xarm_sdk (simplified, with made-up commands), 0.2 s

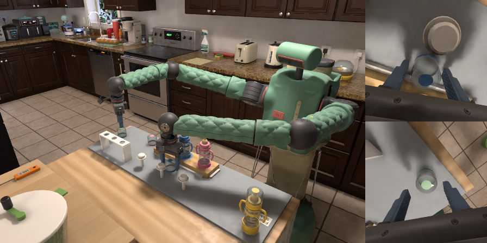R 775 -674 95, 1 0 -100, -51 -86 -1, 64. L 834 -267 35, -1 0 -100, 16 -99 0, 64. Base. Camera 1521 376 721, -69 -57 -45, -63 78 -1
right.set_servo_cartesian([775.1, -674.2, 94.8, -179.7, -0.2, -30.4])
right.set_gripper_position(493)
left.set_servo_cartesian([834.0, -266.9, 35.5, 179.8, 0.3, 9.2])
left.set_gripper_position(493)
base.move(0.0, 0.0, 0.0)

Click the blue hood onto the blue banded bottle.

right.set_servo_cartesian([775.2, -674.1, 94.7, -179.7, -0.2, -30.4])
left.set_servo_cartesian([834.2, -267.0, 35.4, 180.0, -0.1, 9.7])
left.set_gripper_position(292)
